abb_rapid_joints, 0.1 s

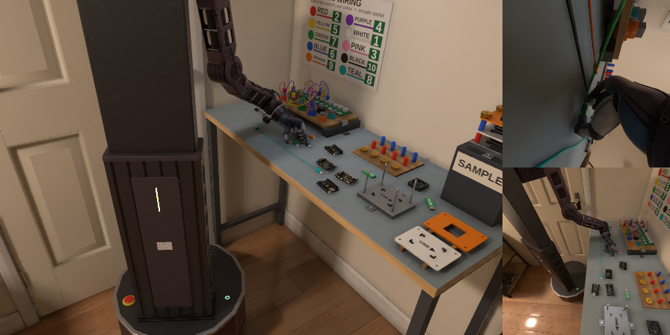R joints -2 3 40 58 -60 -73 53, 121 -447 803, -76 -8 -64, 10 -99 0, 12, tips 14 22 91, 14 57 92, 5 37 62, -9 34 55, -18 33 50. Torso joints 886. Base. Camera -1058 -228 1446, 85 -4 -53, -4 -100 1
MoveAbsJ [-1.7,3.1,39.7,57.9,-59.7,-72.9,53.5], vmax, fine, tool0;
g_MoveTo 12.0;
Set_thumb [14.2,22.4,90.7];
Set_index [14.5,57.2,91.9];
Set_middle [5.4,36.8,62.3];
Set_ring [-8.5,34.3,55.3];
Set_little [-17.8,32.7,50.0];
Set_torso [885.8];
Set_base [0.0,0.0,0.0];

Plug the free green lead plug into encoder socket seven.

MoveAbsJ [-1.6,3.3,39.6,57.2,-59.7,-72.5,54.0], vmax, fine, tool0;
g_MoveTo 11.8;
Set_thumb [14.3,22.0,90.6];
Set_index [14.5,56.2,91.9];
Set_middle [5.4,36.3,61.9];
Set_little [-17.8,32.9,49.4];
Set_base [-0.1,0.1,0.0];
